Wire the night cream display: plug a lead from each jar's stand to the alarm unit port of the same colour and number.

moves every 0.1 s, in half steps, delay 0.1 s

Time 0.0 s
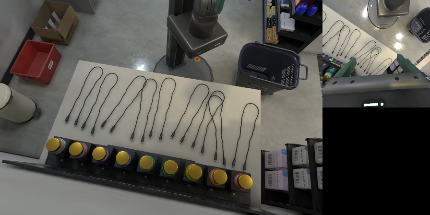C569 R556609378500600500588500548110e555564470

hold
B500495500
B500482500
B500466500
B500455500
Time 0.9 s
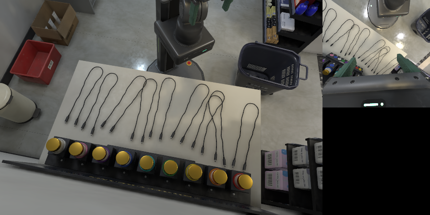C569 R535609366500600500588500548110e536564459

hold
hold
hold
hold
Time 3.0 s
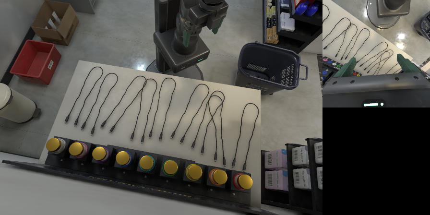C569 R534634366500600500588500548110e534586458

R500540500e500542500
R500540500e500542500
R500542500e500542500
R500542500e500542500
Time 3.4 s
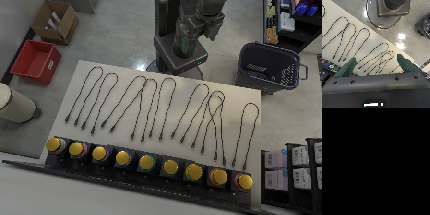C569 R534644366500600500588500548110e534595458

R500540500e500542500
R502540500e500542500
R502542500e500542500
R500542500e500542500
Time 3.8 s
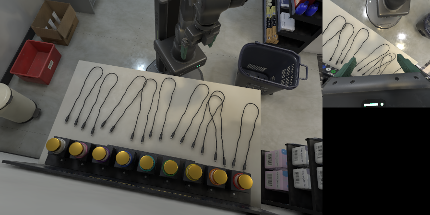C569 R535653366500600500588500548110e534604458

R500540500e500542500
R500536500e500542500
R500530500e500542498
R500520500e500530498
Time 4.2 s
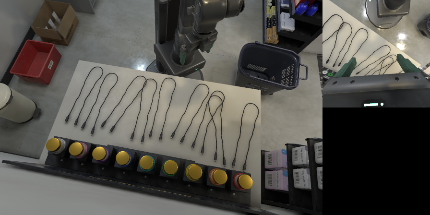C569 R534661366500600500588500548110e534614458

R502510502
hold
hold
hold
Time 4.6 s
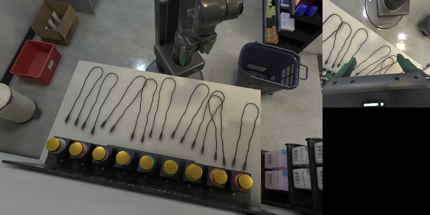C569 R535663366500600500588500548110e534617458

R497508490496504498460
R495516478490508499460
R493526463482514498460
R492532453475520497500
R490536449473522495460
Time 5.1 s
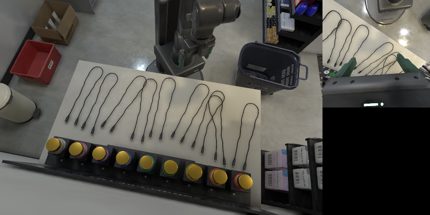C569 R534666362501600493590502543102e534617458

R488536447471522495460
R487536445471524497460
R487536445471524497467
R487538445471524497500
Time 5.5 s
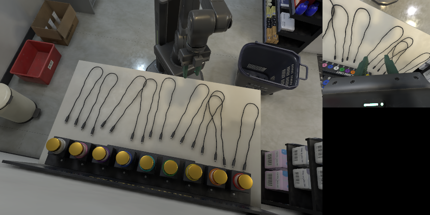C569 R531674350501596473596506526032e534617458

R485536443471524497500
R485536441473526497500
R485538441473526497500
R485540439473526497500
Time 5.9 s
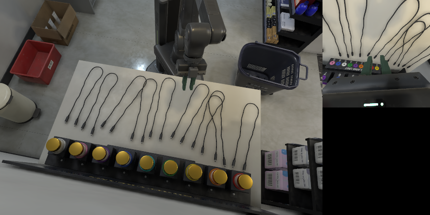C569 R528682338497589455600507506021e535617456

R483538440474526499500
R480540436476528499500
R480540434478530499500
R480544430480530498500
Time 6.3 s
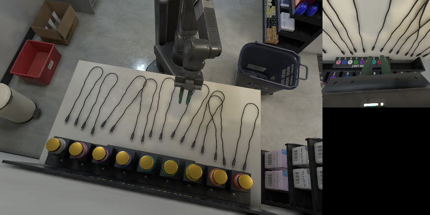C569 R525690325487579441599505485021e536616447

R479544428482530500500
R480540432486530500500
R481534442492526501500
R485524458496518500500
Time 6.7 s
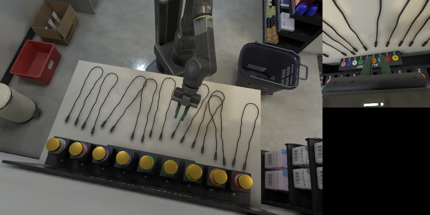C569 R520700310474572436593501463021e538617429

R491516473498512500500
R497506488498506500500
hold
hold
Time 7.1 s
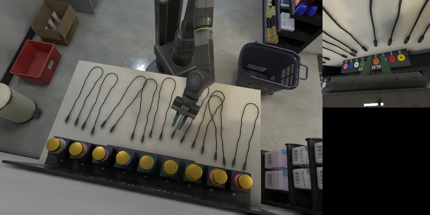C569 R518704303467571437589500454021e539619420

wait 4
R500498502
hold
hold
hold
R497516492
R492536483500502500500
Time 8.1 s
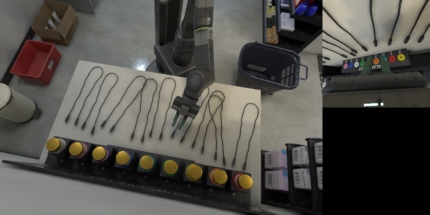C569 R518703303467571437589500454021e539619420

R487554477
R487558477
R492550485
R497534494
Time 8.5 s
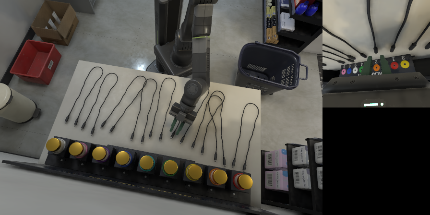C569 R516714298467571438588500453021e539621410

R500516502
hold
hold
R500498502500502500479
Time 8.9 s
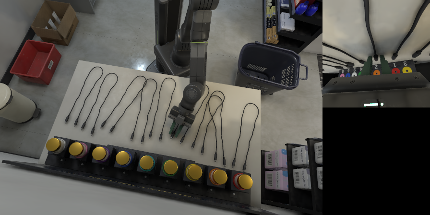C569 R515719298467571438588500453021e538622406

hold
hold
hold
hold
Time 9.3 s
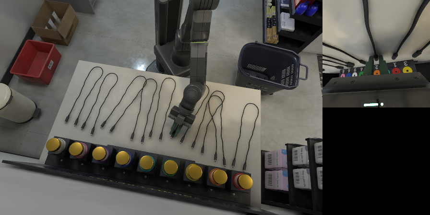C569 R515719298466571438588500453011e538622406

hold
R500496500500498500500
R500484500500496500500
R500468500500494500500
R499452494500486500500
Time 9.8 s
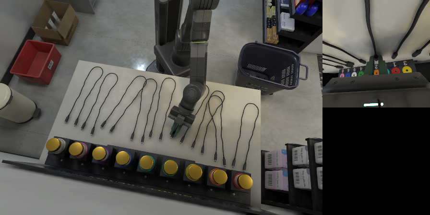C569 R515717297467571438589500454010e538622407

R498444484500478500500
R492450463500474500500
R487464445500472500500
R487486441498474500500
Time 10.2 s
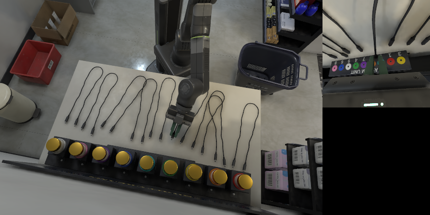C569 R514707293477571433594500467010e538621411

R490502449498480500500
R492510467500488502500
R496512482500494502500
R499508494
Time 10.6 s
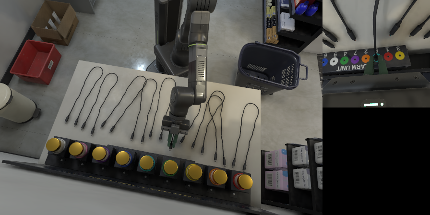C569 R512707282487571431598500481010e536624403

hold
hold
hold
hold
R500506496500498500500
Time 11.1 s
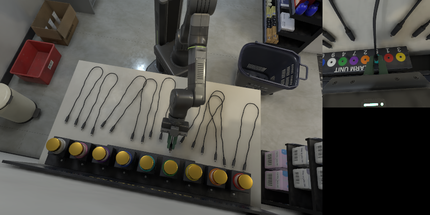C569 R512708281487571430598500482010e536624402

R499514488
R498512482
R498502484500500498500
R496498484
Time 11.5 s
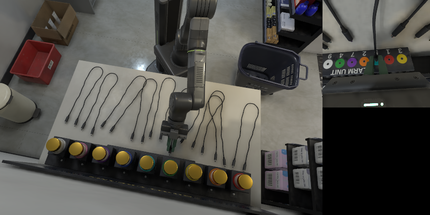C569 R511710278488571430599500483010e536625399

R496496484
R496500482
R495502476
R495502474
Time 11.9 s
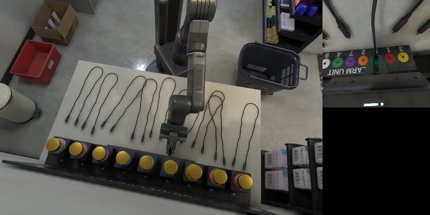C569 R511710275489572431599499483010e535627396

R495502476
R499498490
R500498498
R500498502
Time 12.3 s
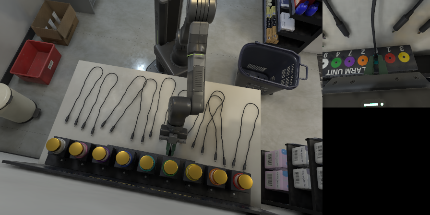C569 R511710274489572431599499483010e535627395

hold
R500496500
hold
R500496500498500500511
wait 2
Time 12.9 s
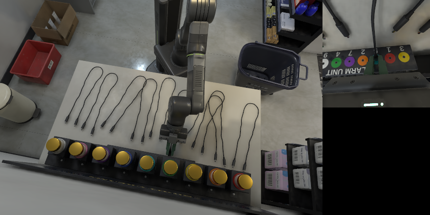C569 R511710274489571431599499483010e535627395

hold
R500496504
R499486512500502502500
R497472525500506502500
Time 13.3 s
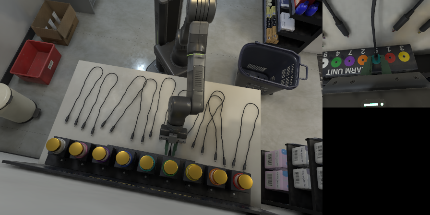C569 R511710274488571430599499483021e535627396

R479462543498510500500
R456462554498512500500
R432474552500512500500
R417490546500512500500
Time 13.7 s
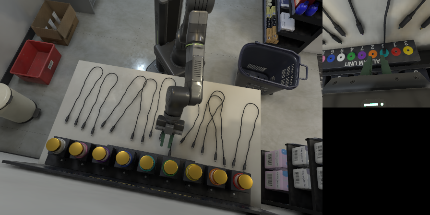C569 R504702283483570431597500476021e535623404

R409498545500512500500
R409500545500514502500
R408500543500514502500
R408500543500512500500
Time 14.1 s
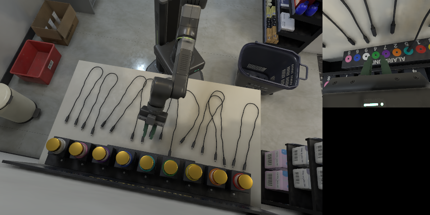C569 R484702292476570433594500467021e530622409

R408498543500512500500
R408498543500512500500
R410500543500512500500
R412500543500512500500
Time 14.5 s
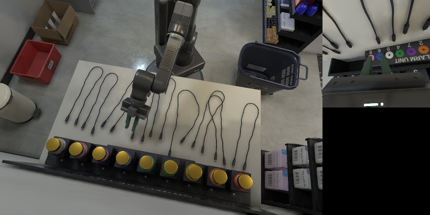C569 R464703301471570435591500459021e525622410

R424498537500512502500
R437498532500510502500
R456500523500506500500
R472500515500504500500
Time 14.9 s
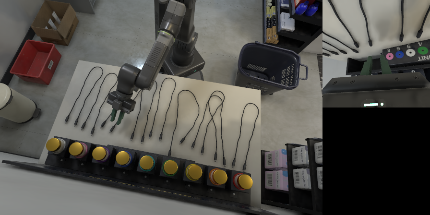C569 R448703308466570437588500452021e521622411

R487498508
hold
hold
hold
hold
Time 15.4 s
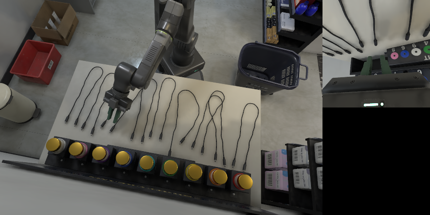C569 R445703310465570438587500451021e520622411

R499510494
R495524489
R490540481
R487548477502500500500
R490550481
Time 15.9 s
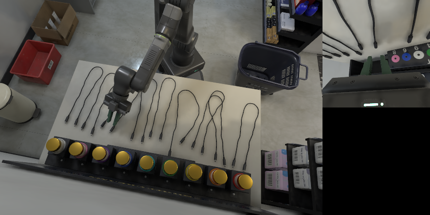C569 R444708307465570438587500451021e517624407

R495544489
R500532496
R500520500
R502508502
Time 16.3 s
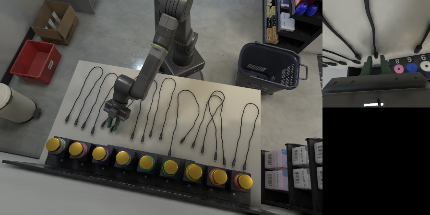C569 R442717304466571439587500451021e514627400

hold
hold
R500498500500502500479
hold
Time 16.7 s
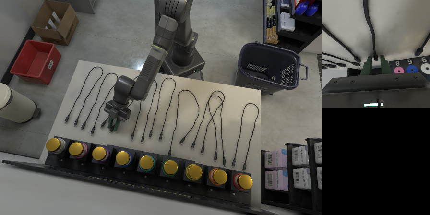C569 R443719304466571439587500451021e514628400

hold
hold
hold
hold
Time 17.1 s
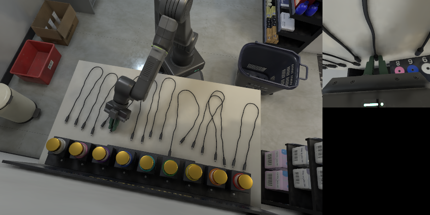C569 R442719304465571439587500451011e514628400

R502496502
R502484502500496500500
R502468502500492500500
R508454497500486500500
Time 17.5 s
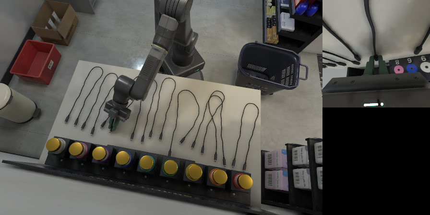C569 R443717304466571438588500452011e514627400

R517446488500478500500
R533450474500472500500
R544462465500470500500
R543482459498472500500
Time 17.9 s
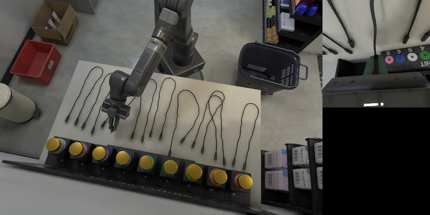C569 R447707300477571434595500468011e515626404

R533500458498476500500
R516512468500484500500
R504514481
R501508494
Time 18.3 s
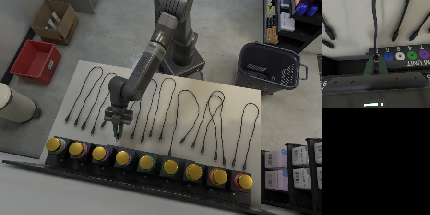C569 R453707292487571431598501482011e514627400

hold
hold
hold
R497506494500498498500
R496514486
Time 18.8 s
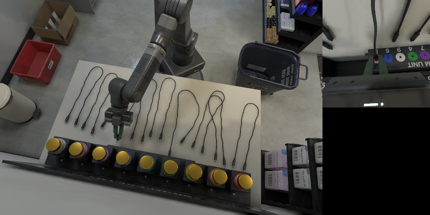C569 R453708291487571431598501482011e514628399

R496512484
R498502484
R498496484
R498498482
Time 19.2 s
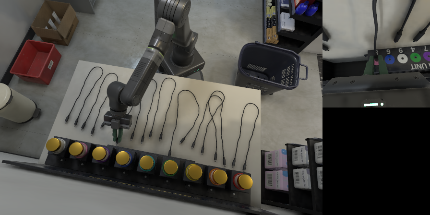C569 R452710288488571431599500483011e512630396

R498498480
R499500476
R499500474
R499500474
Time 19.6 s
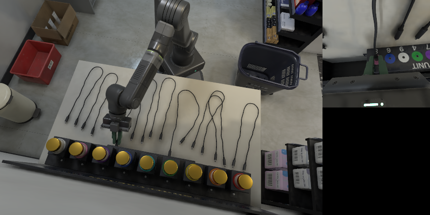C569 R452710285489572432599499483011e511632393

R501498490
R500498502
R500496504
hold
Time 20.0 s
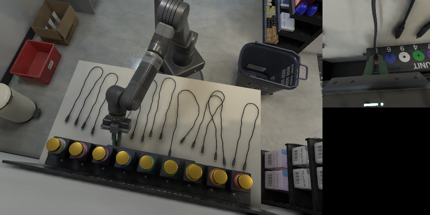C569 R452710284488572431599500483011e511632393

hold
hold
R500496502498500500510
hold
hold
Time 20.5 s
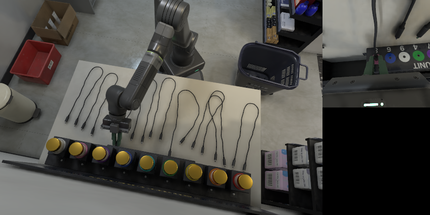C569 R452710284489571431599499483011e511632393

hold
R502498504
R506486513
R513472525
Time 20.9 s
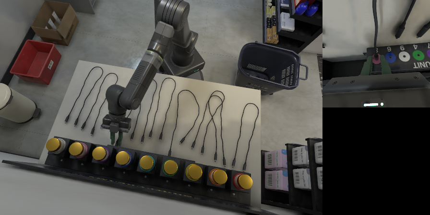C569 R451710285488571430599499483021e511631394

R535464538498502502500
R558464547498504502500
R578476547
R589492540500504500500
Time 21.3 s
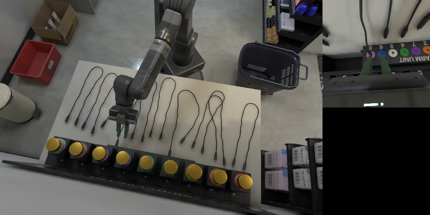C569 R460702293486570430598500481021e517626403

R597502535
R597502535502502500500
R584500532502502500500
R570500526500502500500
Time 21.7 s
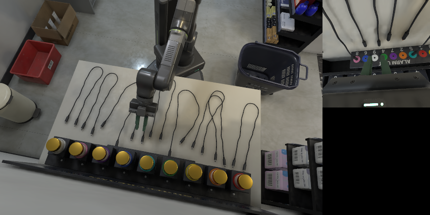C569 R480703301485570431598500479021e527621414

R551502518
R534502512
R517500506
hold
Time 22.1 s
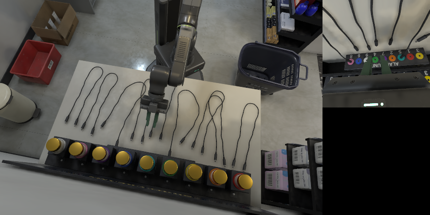C569 R490703304484570430598501478021e532619420

hold
R500510496
R497522488
R495538478502502498500
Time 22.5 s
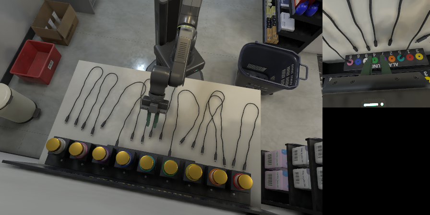C569 R490705304484570430598500478021e532619419

R495548474
R495550478
R498542486
R499530494
